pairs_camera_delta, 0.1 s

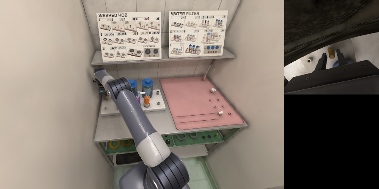R -295 18 920, -7 71 70, -6 -70 71, 34. Base. Camera 738, 0 -71 -70

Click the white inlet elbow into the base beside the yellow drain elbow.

position x=+1 y=-3 z=-2 | base forward=+0 left=+0 turn_left=+0.0
